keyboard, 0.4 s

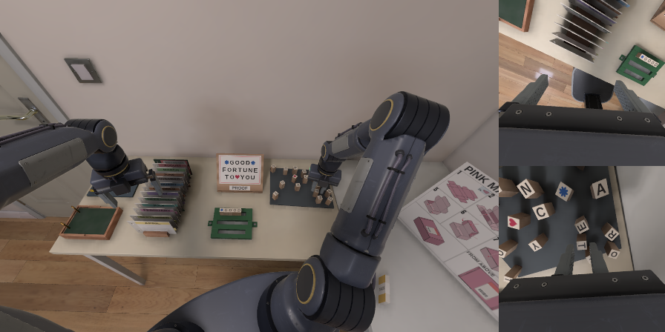R 280 713 479, 0 100 0, 95 0 -31, 25. L -314 500 312, 0 100 0, 94 0 34, 110. Base. Camera 776, 0 76 65, 100 0 0

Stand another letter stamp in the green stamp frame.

R> d1 f20
